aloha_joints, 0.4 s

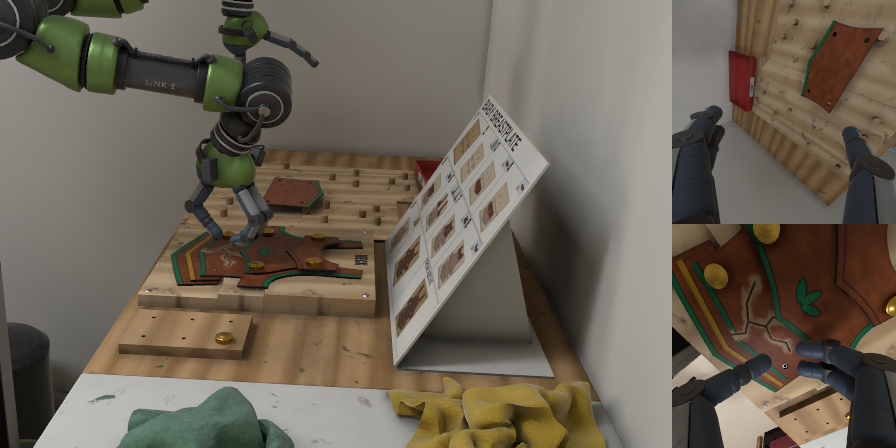R joints -5 -3 84 22 -111 37, 378 -164 32, 4 -3 -100, 86 -50 5, 24, tips 0 -21 130, 12 20 130, -12 20 131. L joints 7 -13 121 0 -111 0, 442 269 196, 58 8 -81, -80 -11 -59, 126, tips 0 75 145, 12 -74 147, -12 -74 147. Torso joints 832. Base. Camera 465 -1261 453, 6 94 -33, 100 -5 4
[0.128, -0.230, 2.105, -0.004, -1.942, 0.008, 1.00, 0.000, 0.075, 0.145, 0.012, -0.074, 0.147, -0.012, -0.074, 0.147, -0.080, -0.052, 1.467, 0.376, -1.944, 0.654, 0.19, 0.000, -0.021, 0.130, 0.012, 0.020, 0.130, -0.012, 0.020, 0.131, 0.832, 0.000, 0.000, 0.000]

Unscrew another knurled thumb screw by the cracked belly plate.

[0.128, -0.232, 2.107, -0.004, -1.942, 0.007, 1.00, 0.000, 0.075, 0.145, 0.012, -0.074, 0.147, -0.012, -0.074, 0.147, -0.276, -0.167, 1.559, 0.707, -1.294, 1.623, 0.19, 0.000, -0.021, 0.130, 0.012, 0.019, 0.130, -0.012, 0.019, 0.131, 0.832, 0.000, 0.000, 0.000]
